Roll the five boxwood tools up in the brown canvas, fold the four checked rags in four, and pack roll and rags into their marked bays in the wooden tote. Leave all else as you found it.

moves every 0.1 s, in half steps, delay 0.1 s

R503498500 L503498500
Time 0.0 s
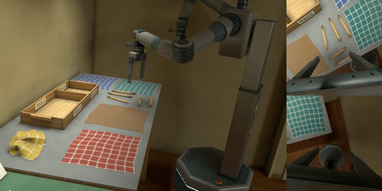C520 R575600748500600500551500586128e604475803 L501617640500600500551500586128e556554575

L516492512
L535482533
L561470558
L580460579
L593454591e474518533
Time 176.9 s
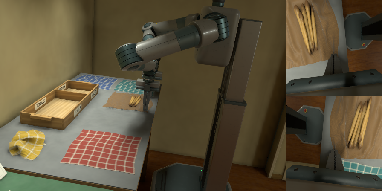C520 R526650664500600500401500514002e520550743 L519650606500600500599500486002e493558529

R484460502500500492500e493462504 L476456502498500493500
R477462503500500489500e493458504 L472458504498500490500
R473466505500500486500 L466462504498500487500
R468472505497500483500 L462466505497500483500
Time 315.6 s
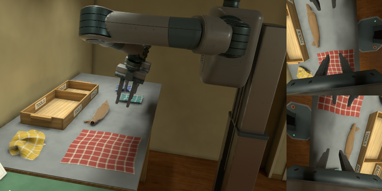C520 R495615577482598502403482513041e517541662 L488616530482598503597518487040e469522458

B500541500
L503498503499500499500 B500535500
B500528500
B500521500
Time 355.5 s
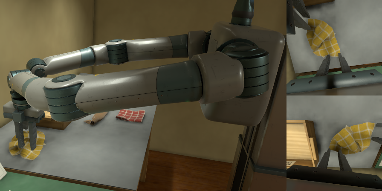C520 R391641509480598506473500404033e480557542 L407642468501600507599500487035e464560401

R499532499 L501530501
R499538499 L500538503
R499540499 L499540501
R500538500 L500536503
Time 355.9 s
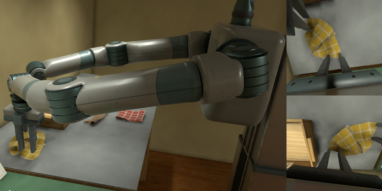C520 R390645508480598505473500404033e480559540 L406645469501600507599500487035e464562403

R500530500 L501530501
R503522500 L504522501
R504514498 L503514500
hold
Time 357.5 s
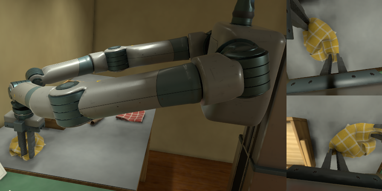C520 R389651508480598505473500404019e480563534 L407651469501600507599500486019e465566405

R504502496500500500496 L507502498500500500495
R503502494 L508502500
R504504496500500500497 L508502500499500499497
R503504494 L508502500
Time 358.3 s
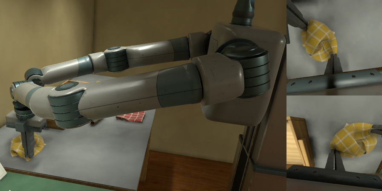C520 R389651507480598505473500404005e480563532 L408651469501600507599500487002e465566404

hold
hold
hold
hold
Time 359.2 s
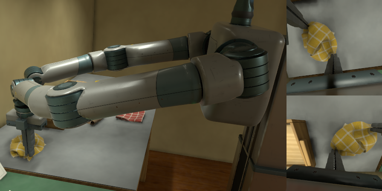C520 R389648506481598506468500405003e480561535 L409648468501600506599500487002e465564402

R532406516497532497500 L513406498497496500500e488450492
R537410519494538497500e501452554 L514410500
R543414522491542497500e506450564 L517416497496498502500
R549418524490548499500 L520420497497502503500
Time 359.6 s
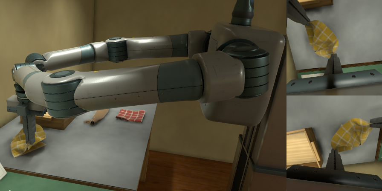C520 R393634508483598508453499412003e479553544 L410634468500600505599500489002e463556398

R556422525489550500500 L521422495496502504500
R557424527487552499500 L522422494496502504500
R560424527486552500500 L522424494496502504500
R559424528487550499500 L524424495
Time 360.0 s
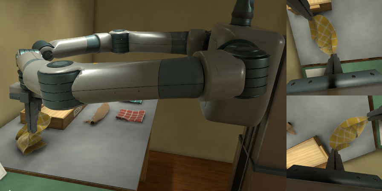C520 R399624512484598507435495424003e481546556 L412624468499600504599502489002e462550395

R560424527487550499500 L524424495497502503500
R560426527487550499500 L525426497497502503500
R560426524487552499500 L527426495496502504500e497454494
R560430521487550499500 L527430495
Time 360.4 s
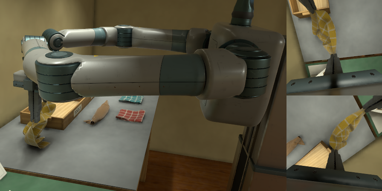C520 R409611516486599504416490447003e485542568 L416611467496600502599504488002e462544392

R560434521490548499500 L527432495497502503500
R560436518491546497500e521470542 L527438495500502503500
R560440515493544496500 L527442495
R560442513494542494500 L527444495500500503500
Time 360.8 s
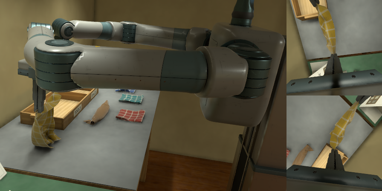C520 R418601520486599502405487471002e489538577 L419601466495600501599506487002e462537390

R561446514496542496500 L527446495500500503500
R561446511496542496500 L528444496500500503500
R561448514496542496500 L528446496500500503500
R557450510494538494500 L525450497
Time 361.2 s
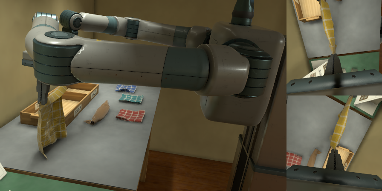C520 R426593522488599502401489493002e492534582 L423593466493600501599507486002e462533387

R548456510496534496500 L523456497500500503500
R536468506 L515470495
hold
L506492497
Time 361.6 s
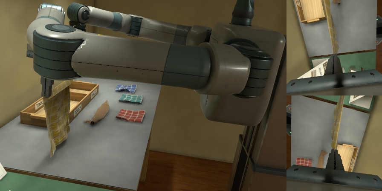C520 R434586523491600501401490511002e495531586 L426586466492600501599509486002e463529386

hold
hold
hold
hold
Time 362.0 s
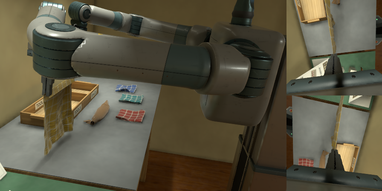C520 R435586523491600501401491513002e496530587 L427586465492600501599509486002e463529386

hold
hold
hold
hold
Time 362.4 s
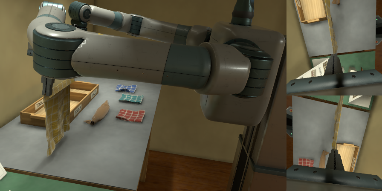C520 R435585523491600501401491513002e496530587 L427586465491600501599509486002e463529386

hold
hold
hold
hold
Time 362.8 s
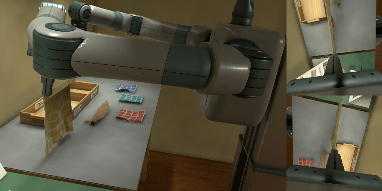C520 R435585523491600501401491513002e496530587 L427586465492600501599509486002e463529386

hold
hold
hold
hold
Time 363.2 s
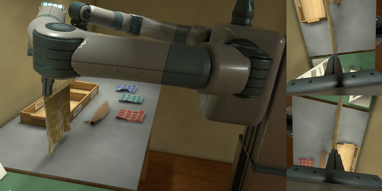C520 R435586523491600501401491513002e496530587 L427586465492600501599509486002e463529386

hold
hold
hold
hold
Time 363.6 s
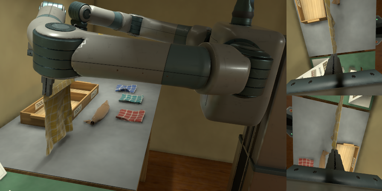C520 R435586523491600501401491513002e496530587 L427586465492600501599509486002e463529386

hold
hold
R504500498 L504500498
R516512498 L515512495
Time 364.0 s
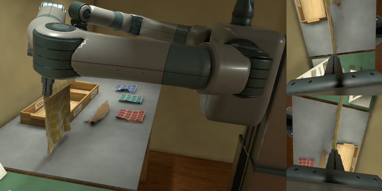C520 R435586523491600501401491513002e496530587 L427586465492600501599509486002e463529386

R531528496 L531528494500500503500
R548544496500502503500 L548544490
R562556493500502506500 L561556489500500506500
R572560491502500507500 L570560487500500506500
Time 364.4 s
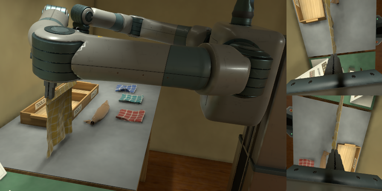C520 R438589523491600501401491513002e497532588 L430589465491600501599510486002e463531384

R578562491502500507500e525530532 L576562487502500507500
R578562491e522532526 L579562487500500506500e508536472
R578564491502500504500 L579564487e507536479
R576564490 L576564487500500503500e507536484
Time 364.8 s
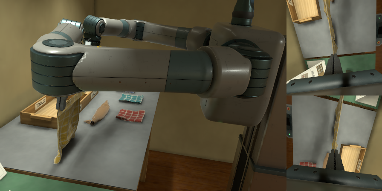C520 R448598522487599502402486513002e500537593 L440598463487599502598513486002e464537379

R575566491 L575568488e507540484
R575566491 L575568488
R576568490499500501500 L575568488
R576568490 L575568488499500501500
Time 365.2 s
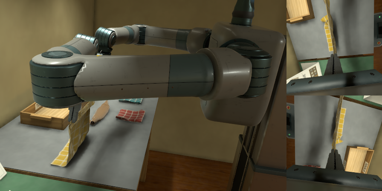C520 R459608520485599502402485513002e503543596 L451608462486599502598515486002e465542376

R575568491 L575568488
R575566491501500501500 L575568488500500503500
R575566491 L575568488
R575568491 L575566488
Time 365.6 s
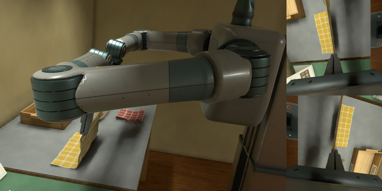C520 R468617519485599501402485513002e506550598 L460617461485599502598515486002e466549375

R575568491501502501500 L576568487
R575568491 L575568488
R575566491 L575568488499500501500
R576566490 L575568488
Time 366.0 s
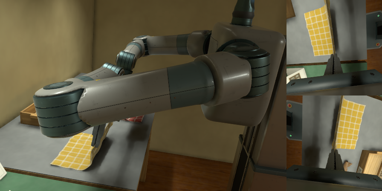C520 R480628517484599502402484514002e508558599 L472628459484599503598516486002e468557374

R575564491501500501500 L575564488500500503500
R569558491500500500500e516546498 L569558488500500500500
R563548491e514540497 L563548489
R556540493500500497500e511532497 L556540490498500496500
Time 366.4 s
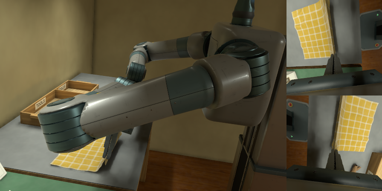C520 R491638516483599502402483514002e511566598 L483638458483599503598517486002e470566375

R554534493498500496500e511528497 L552536492
R549530495500500494500 L549532492498500496500
R541526495 L542526493498500496500
R531516496 L531516494
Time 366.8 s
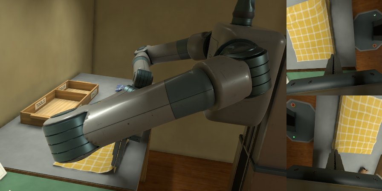C520 R498644515484599502402484514002e512571598 L490644457485599502598515486002e472572376

R518510498
hold
hold
hold
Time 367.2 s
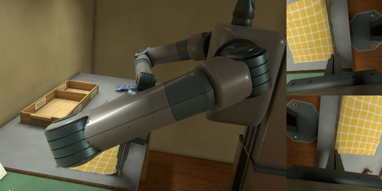C520 R502646514486599502402486514002e513573597 L494646456487599502598514486002e473574376

hold
R506502500500500494500 L503504497498500496500
R507506498498500490500 L506508497498500493500
R508512500500500486500 L508512497498500487500
R508516500500500483500 L508516497497498483500
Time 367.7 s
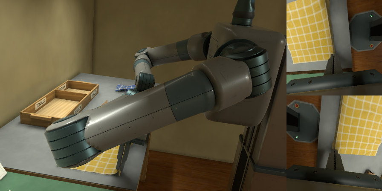C520 R503647514489599501402489513002e513573597 L495647456489599502598511486002e473574376

R504518501498500484500 L504518496497498483500
R500518500498500484500 L500520497497500486500
R496518502 L496518499497500489500
R494516500500500492500 L496516499498500490500
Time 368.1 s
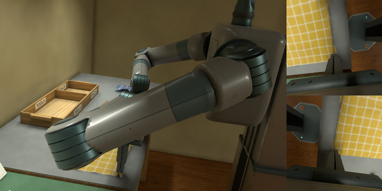C520 R503650514497600500401497513002e513573598 L495650456497600500599503486002e473575375

R496512502500500494500 L496512499
hold
hold
hold
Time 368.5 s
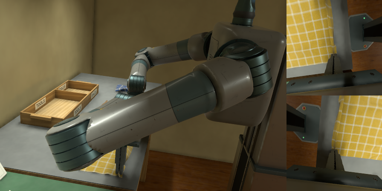C520 R503651514500600500401500513002e513572597 L495651456500600500599500486002e474575374

hold
R503506500500500500510 L503502497499500501510
R506506500500500500512 L507502496499500501512
R510504498 L511502497
R514500497500500500507 L516502498500500500507
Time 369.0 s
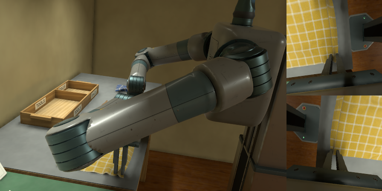C520 R503652514500600500401500513015e513573597 L494651456500600500599500486014e474575374

R517500497 L517502497
R517500497500500500507 L517502497500500500507
R517500497 L516502498
R516500498500500500507 L516502498500500500507
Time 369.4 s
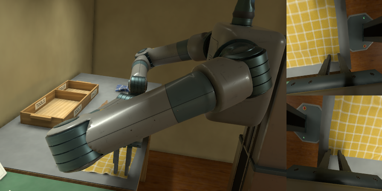C520 R504652514500600500401500513029e514573597 L496651455500600500599500486028e474576374

R516500498 L516502498e499498504
R513500498 L516502498
R511500497
hold
